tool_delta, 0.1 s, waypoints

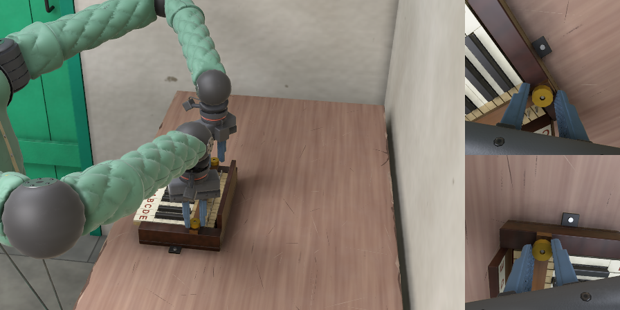R -80 951 1242, 0 100 0, -98 0 -19, 24. L -42 952 1503, 0 100 0, 80 0 61, 34. Base. Camera 1024, 0 53 85, 100 -1 0

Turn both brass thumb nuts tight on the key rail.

R500500500500500499490 L500500500500500500500 B500500500
